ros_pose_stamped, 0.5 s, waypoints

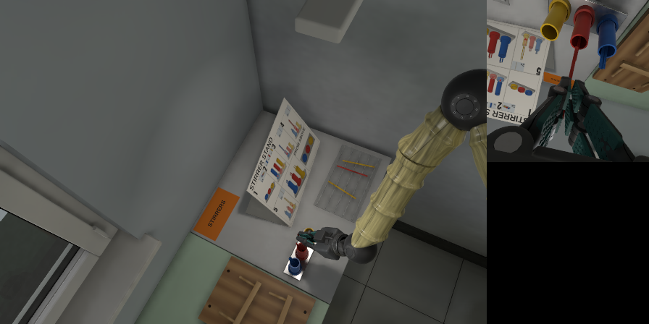R 662 -280 237, 68 1 -74, -2 100 0, 5. Base. Camera 528 32 1467, 33 -34 -88, -86 -49 -13
pose: {position: {x: 0.6621, y: -0.2802, z: 0.2372}, orientation: {x: -0.011, y: 0.932, z: 0.003, w: 0.364}}
gripper: {position: 0.0048}
base: {forward: 0.0000, left: 0.0000, turn_left: 0.000}

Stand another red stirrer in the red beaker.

pose: {position: {x: 0.6596, y: -0.2759, z: 0.2172}, orientation: {x: -0.015, y: 0.932, z: -0.001, w: 0.362}}
gripper: {position: 0.0000}
base: {forward: 0.0002, left: 0.0000, turn_left: 0.000}
